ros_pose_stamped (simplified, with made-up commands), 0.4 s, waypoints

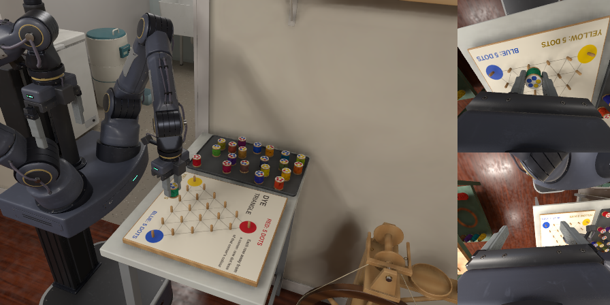R 220 -241 370, 0 0 -100, 0 100 0, 110. L 386 -44 102, 0 1 -100, 29 96 1, 32. Base. Camera 813 -786 791, -27 79 -55, 94 35 4
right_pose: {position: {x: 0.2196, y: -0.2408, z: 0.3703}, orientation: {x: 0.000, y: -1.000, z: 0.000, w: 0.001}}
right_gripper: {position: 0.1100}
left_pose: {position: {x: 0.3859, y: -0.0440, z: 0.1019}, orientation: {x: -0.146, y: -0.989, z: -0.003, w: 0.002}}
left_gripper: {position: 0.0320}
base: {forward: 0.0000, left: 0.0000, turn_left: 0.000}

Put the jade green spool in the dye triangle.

right_pose: {position: {x: 0.2196, y: -0.2405, z: 0.3704}, orientation: {x: 0.000, y: -1.000, z: 0.000, w: 0.000}}
left_pose: {position: {x: 0.3856, y: -0.0587, z: 0.0873}, orientation: {x: -0.146, y: -0.989, z: -0.001, w: 0.000}}
left_gripper: {position: 0.0242}
